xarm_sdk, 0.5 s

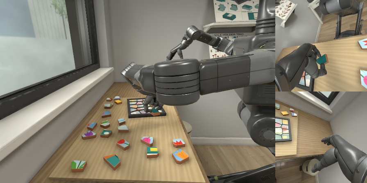R 393 -336 256, -1 0 -100, 97 -26 -1, 96, tips 15 -12 123, 21 106 124, 4 106 125, -13 107 122, -28 104 102. L 420 130 85, 0 1 -100, 63 78 1, 15, tips 17 -25 107, 18 -66 108, 7 -45 62, -10 -42 56, -22 -41 51. Base. Camera 254 754 395, 35 -88 -31, -93 -36 -3
right.set_servo_cartesian([393.4, -335.7, 256.2, -179.7, 0.1, 74.9])
right.set_gripper_position(850)
right.move_thumb(14.9, -12.0, 123.1)
right.move_index(21.1, 105.6, 124.2)
right.move_middle(3.9, 106.3, 125.3)
right.move_ring(-12.5, 106.7, 121.6)
right.move_little(-28.1, 104.4, 102.2)
left.set_servo_cartesian([420.3, 130.3, 84.7, 179.7, -0.4, 140.9])
left.set_gripper_position(135)
left.move_thumb(17.5, -25.3, 107.2)
left.move_index(17.7, -66.4, 108.0)
left.move_middle(6.6, -44.7, 62.5)
left.move_ring(-10.2, -41.8, 56.4)
left.move_little(-21.9, -41.5, 51.1)
base.move(0.0, 0.0, 0.0)

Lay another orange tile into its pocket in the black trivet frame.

right.set_servo_cartesian([393.7, -336.5, 255.5, -179.7, 0.1, 74.9])
left.set_servo_cartesian([442.8, -3.4, 74.5, 180.0, -0.5, 122.5])
left.set_gripper_position(2)
left.move_thumb(17.3, -29.7, 105.3)
left.move_index(18.7, -60.6, 105.3)
left.move_middle(6.6, -44.7, 62.4)
left.move_ring(-10.1, -43.3, 55.7)
left.move_little(-21.3, -41.7, 51.6)
base.move(-0.1, -0.1, 0.0)
